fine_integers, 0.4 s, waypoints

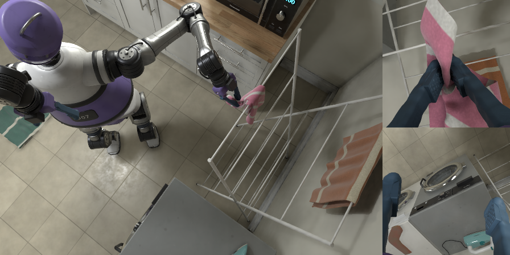R 303 57 1396, 0 0 -100, 0 100 0, 100. L 265 646 1174, 47 48 -74, -71 71 0, 2. Camera 609 413 2104, -28 4 -96, 17 99 -1
30308,5664,139606,11,31413,34,10000,26470,64611,117432,-9281,22543,3636,220

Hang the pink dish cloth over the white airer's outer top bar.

30321,5684,139612,2,31412,33,10000,26564,64681,116982,-9247,22529,3625,510
